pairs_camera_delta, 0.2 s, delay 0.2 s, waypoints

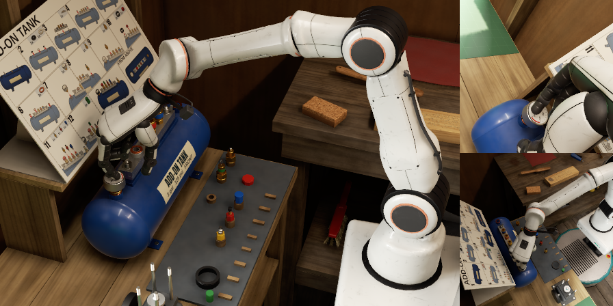R -227 40 1554, -1 77 63, -96 16 -22, 29, tips 21 28 176, 23 95 176, 9 62 105, -14 57 94, -30 55 85. Base. Camera 1263, 1 -78 -63

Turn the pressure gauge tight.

position x=-10 y=-9 z=+19 rotation rx=+0.0 ry=+0.1 rz=-0.5 grip=+6 thumb thumb_x=-1 thumb_y=+0 thumb_z=+0 index index_x=-1 index_y=+12 index_z=+2 middle middle_x=-1 middle_y=+0 middle_z=+0 ring ring_x=+0 ring_y=+0 ring_z=-1 little little_x=+0 little_y=+0 little_z=-1 | base forward=+0 left=+0 turn_left=+0.0
